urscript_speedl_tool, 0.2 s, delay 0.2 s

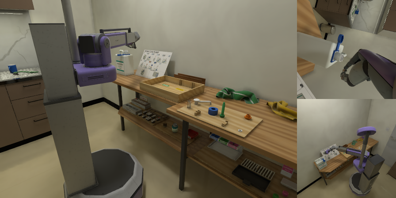R -181 164 1874, 23 48 85, -97 1 26, 0, tips 16 35 122, 16 61 122, 7 33 70, -8 28 65, -17 31 56. Base. Camera 1254, -1 37 93, 100 2 0

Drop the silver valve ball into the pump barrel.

speedl(in_tool([0.003, 0.084, 0.056, -0.09, 0.07, -0.06]), a=5)
rq_move(255)
set_thumb([0.000, 0.000, 0.000])
set_index([0.000, 0.000, 0.000])
set_middle([0.000, 0.000, 0.000])
set_ring([0.000, 0.000, 0.000])
set_little([0.000, 0.000, 0.000])
set_base([0.000, 0.000, 0.00])
